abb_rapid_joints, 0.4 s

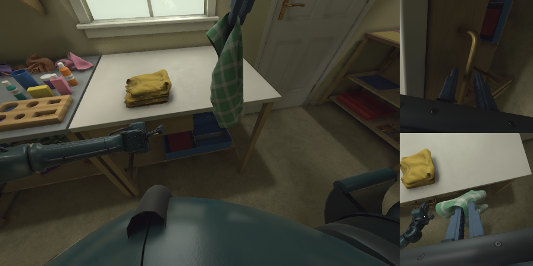R joints 119 44 -79 103 -89 101 58, 481 -193 1143, 50 -1 -87, -1 -100 1, 9. L joints 72 29 -103 94 22 -62 1, 574 106 725, 71 -1 -71, -70 2 -71, 28. Torso joints 299. Base. Head -14 48. Camera 106 -19 1224, 64 -16 -75, -24 -97 0
T_ROB_R: MoveAbsJ [118.8,44.2,-78.9,102.5,-88.9,100.9,58.4], vmax, fine, tool0;
T_ROB_R: g_MoveTo 9.2;
T_ROB_L: MoveAbsJ [71.7,29.3,-103.3,94.3,22.2,-61.6,0.6], vmax, fine, tool0;
T_ROB_L: g_MoveTo 27.7;
Set_torso [298.8];
Set_base [0.0,0.0,0.0];
Set_head [-13.8,48.5];

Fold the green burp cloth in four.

T_ROB_R: g_MoveTo 6.2;
T_ROB_L: MoveAbsJ [74.9,35.6,-99.4,110.3,29.0,-72.3,3.3], vmax, fine, tool0;
Set_base [0.2,0.0,0.0];
